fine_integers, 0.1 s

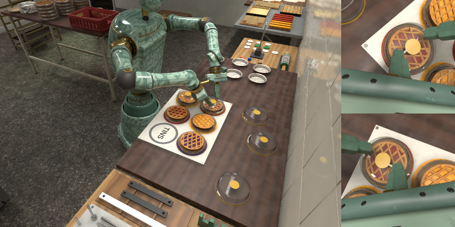R 602 -203 69, 50 34 -80, 58 -82 2, 0. L 616 -118 69, 34 -47 -81, -82 -58 -1, 0. Base. Camera 818 -1106 790, -33 67 -66, 89 45 0
60177,-20338,6946,-26877,-8601,-9094,0,61587,-11801,6942,24441,-12728,7967,0,0,0,0

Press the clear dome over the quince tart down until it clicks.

60198,-20261,6699,-26914,-8566,-8815,0,61561,-11865,6595,24503,-12751,7717,7,-2,6,1
